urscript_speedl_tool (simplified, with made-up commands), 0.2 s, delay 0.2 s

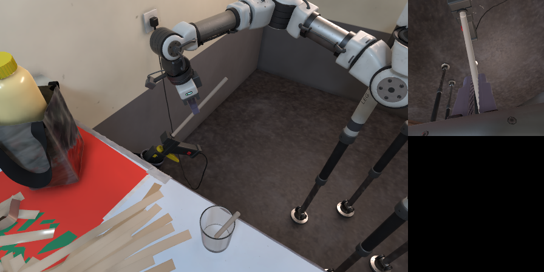R -25 502 610, 27 96 10, -32 -1 95, 9. Camera 1387, 1 71 70, 100 -1 0

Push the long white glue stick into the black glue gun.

speedl(in_tool([0.012, 0.000, 0.007, 0.00, 0.00, 0.00]), a=5)
rq_move(255)
